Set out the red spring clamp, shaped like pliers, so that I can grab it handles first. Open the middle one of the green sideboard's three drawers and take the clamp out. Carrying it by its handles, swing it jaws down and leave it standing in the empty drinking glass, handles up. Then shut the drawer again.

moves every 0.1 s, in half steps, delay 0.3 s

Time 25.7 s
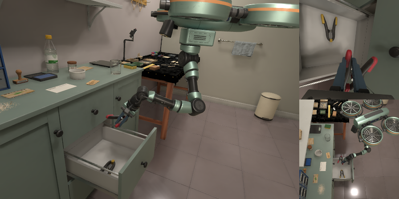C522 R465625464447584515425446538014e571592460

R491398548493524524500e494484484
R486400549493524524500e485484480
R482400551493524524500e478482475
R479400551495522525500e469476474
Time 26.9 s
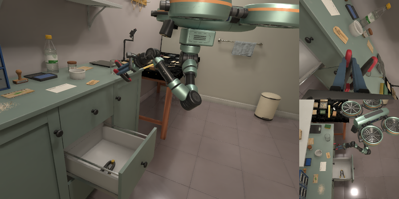C522 R455557498422549539494432574014e552577446

R476416563492524529500e431480508
R477424565492522529500e439472507
R479430566490522529500e444472507
R479438566490522529500e439486521
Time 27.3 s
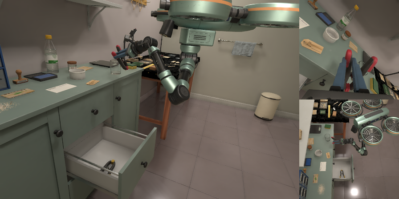C522 R449537513421536550521439576014e537570446

R479450566490522529500e441502532
R479460566490522529500e450502531
R479472566491522528500e460500526
R480484564491520528500e466500525
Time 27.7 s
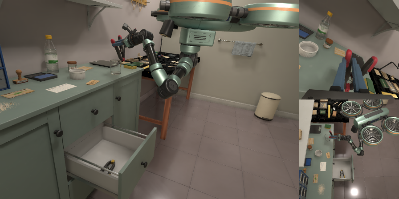C522 R445524528424523561547453575014e523566450

R482494558490518525500e472504522
R484502547491514520500e478506521
R488506535494510515500
R493506524496506509500
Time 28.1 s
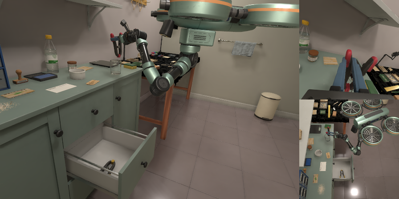C522 R440519542431514571566471569014e515566456

R498504511498504503500
hold
hold
hold
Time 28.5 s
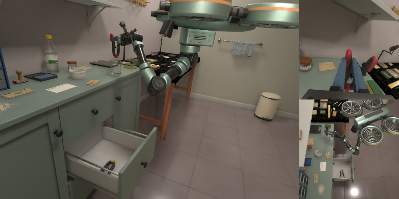C522 R438521548434511575572479566014e513567458

R500514500
R500532500
R500548500500498500500e522542510
R500558500e526550515
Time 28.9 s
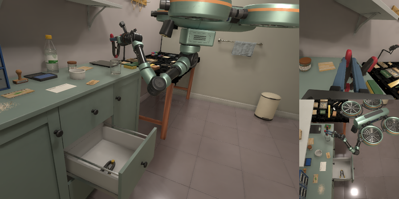C522 R438522547435511575572479566014e514568458

R500562500e530548513
R498560499498498499500e530544513
R500550500
R502540501
